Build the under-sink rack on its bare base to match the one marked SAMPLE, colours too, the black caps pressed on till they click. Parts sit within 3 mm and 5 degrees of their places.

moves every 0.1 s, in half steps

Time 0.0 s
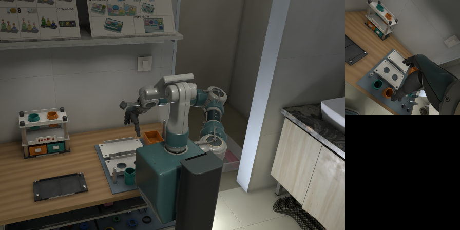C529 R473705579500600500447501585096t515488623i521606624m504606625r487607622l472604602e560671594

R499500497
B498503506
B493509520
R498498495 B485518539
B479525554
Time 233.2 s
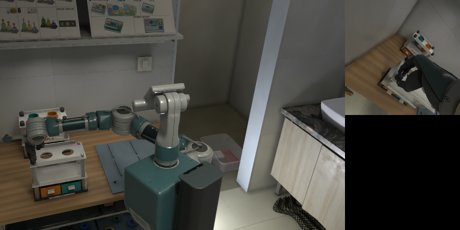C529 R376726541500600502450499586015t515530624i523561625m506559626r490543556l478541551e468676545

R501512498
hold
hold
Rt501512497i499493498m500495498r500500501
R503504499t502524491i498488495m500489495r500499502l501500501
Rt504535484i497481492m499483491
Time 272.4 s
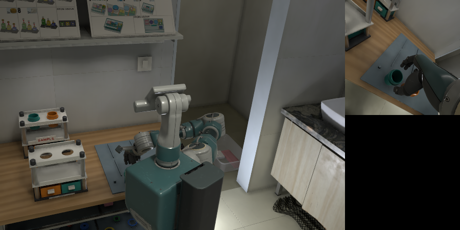C529 R473754575500600500457500590062t515508624i524585625m506585625r490540566l479539559e562694579

hold
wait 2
R497512497
R494526498e496506500
R494534498e493504501
R499530497e498506499
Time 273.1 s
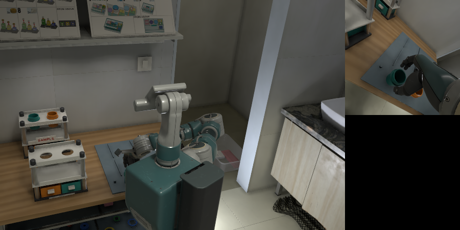C529 R472760575500600500457500590062t515508624i524585625m506585625r490540566l479539559e561695579

R502520496
hold
hold
R499498497
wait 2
Rt500504500i500494500m500495500
hold
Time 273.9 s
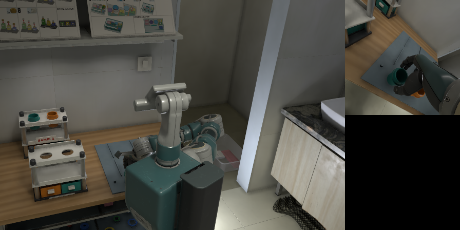C529 R472761575500600500457500590058t515510624i524582625m506583625r490540566l479539559e560696579

Rt500504500i500495500m500495500
Rt500504500i500495500m500495500
Rt500504500i500495500m500495500
Rt500504500i500495500m500495500
Rt500504500i500495500m500495500
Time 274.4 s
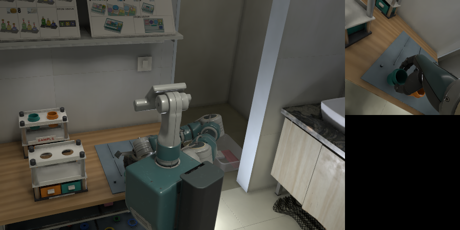C529 R472761575500600500457500590046t515514625i524575625m506576625r490540566l479539559e560696579

Rt500499500i500499500m500501500
Rt500506499i500499500m500498499
Rt500512499i499497500m500496499r500500497l500500498
Rt501516498i499494499m500493498l501500497
Rt501514498m500492498r500500497
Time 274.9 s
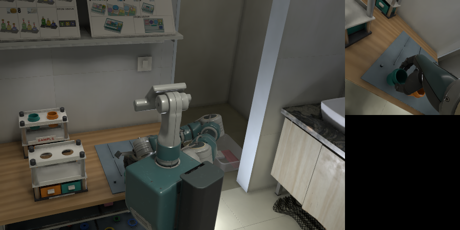C529 R472761575500600500457500590044t515516624i524575625m506576626r490540563l479539557e560696579

R501484498t501514498i499491499m500490498r500500497l501501497
R501458498r500500497
R499428497r500500497l500500498
R500404496r500500497l500500498
R500390496
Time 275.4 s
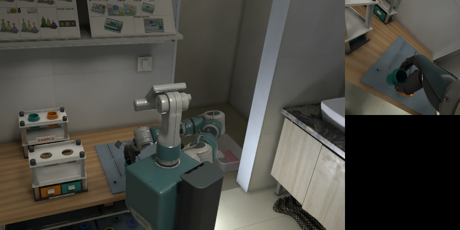C529 R473746575500600500457500590044t515516624i524574626m506576626r491540559l479540554e562691579

R500384496r500501498l500501498e506452502
R495386496
R487386495500498500500
R467394490500494500500t501515498r499501499l500501499
R443406485500490500500
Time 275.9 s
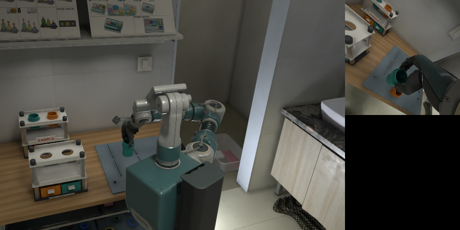C529 R468717574500600500455500589044t515516625i524574626m506576626r490542557l478541552e558680580

R420430479501486498500
R402454476501484498500r500501499e405470509
R394474474500482500500
R390484473500482500500
R390492473499482502500
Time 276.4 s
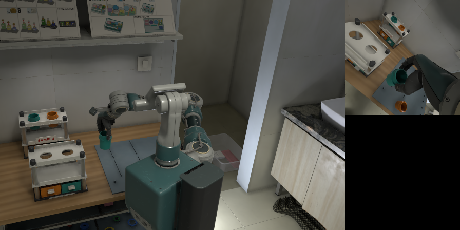C529 R442708569501600499442501582044t515516625i524574626m506576626r490542556l478542551e534674582

R387494474501482503500
R389494475501482503500e412490482
R390492473502482501500
R390492473502482501500
R387492474501482503500
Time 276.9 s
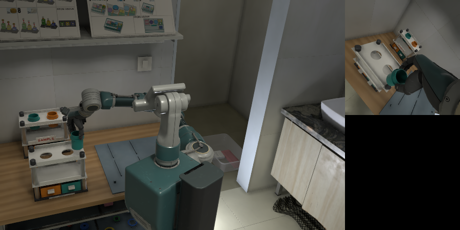C529 R413707562501600500430501571044t515516625i524574626m506576626r490542556l478542551e509672576

R386492476501482503500
R389492475501482503500
R397502476501482503500
R409518479501484503500e432510456
R435532485501490503500e451514466
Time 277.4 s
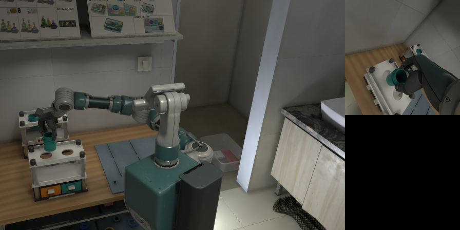C529 R387708557501600500420501560044t515516625i524574626m506576626r490542556l478542551e487673565

R466536492501494503500e478516484
R490530498e493518497
R500514500
hold
hold
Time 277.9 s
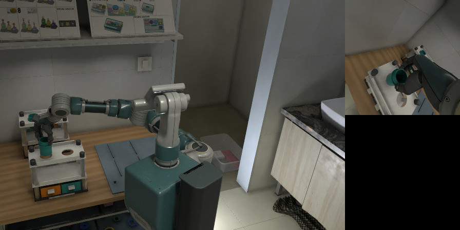C529 R384713557500600500419500558044t515516625i524574626m506576626r490542556l478542551e485675563

Rt502515498m499490497
hold
hold
hold
hold
R496506498502500496500
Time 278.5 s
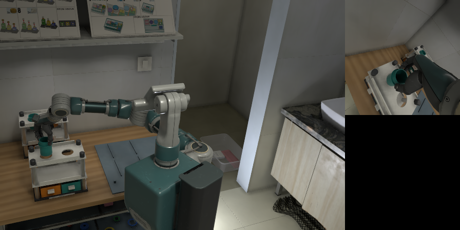C529 R384713557500600500419500558044t516516625i523574626m505575626r490542556l478542551e485675563

R493512501502500494500
R494514499
R496514498
R501514498
R502518496
